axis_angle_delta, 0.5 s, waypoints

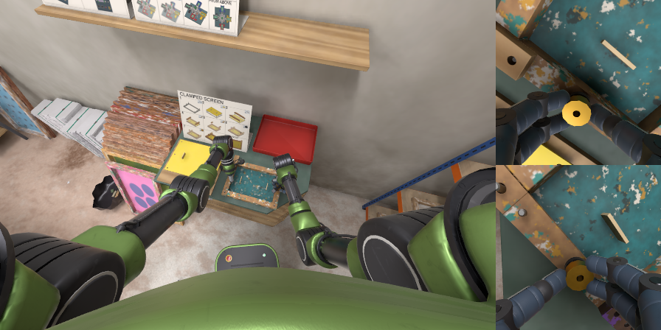R 446 -200 53, 16 12 -98, 79 58 20, 14, tips 0 -17 144, 12 15 146, -12 13 145. L 540 58 52, 7 3 -100, -97 -22 -7, 15, tips 0 17 145, 12 -16 146, -12 -14 145. Base. Head -5 62. Camera 99 -6 986, 47 -4 -88, -8 -100 0

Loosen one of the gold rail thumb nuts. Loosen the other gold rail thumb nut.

right position: 0.2 0.1 0.0; rotation: 0.00 0.00 1.00 66.9; gripper: 0.0; thumb: 0.0 1.8 -0.8; index: 0.0 -1.4 -0.5; middle: 0.0 -1.2 -0.5
left position: 0.2 -0.3 0.1; rotation: -0.01 -0.01 1.00 67.6; gripper: 0.0; thumb: 0.0 -1.8 -0.8; index: 0.0 1.6 -0.6; middle: 0.0 1.2 -0.4
base: 0.0 0.0 0.0
